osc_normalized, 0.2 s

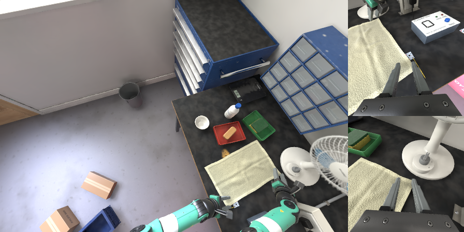R 219 -581 779, 54 -51 -67, -69 -72 0, 31. L 81 -281 780, -3 -74 -67, -100 5 0, 31. Base. Head 0 69. Camera 256 0 1556, 36 0 -93, 0 -100 0

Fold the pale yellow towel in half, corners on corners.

[0.008, -0.012, -0.047, 0.000, 0.000, 0.000, 0.22, 0.001, -0.017, -0.046, 0.000, 0.000, 0.000, 0.23, 0.000, 0.000, 0.000, 0.000, 0.000]
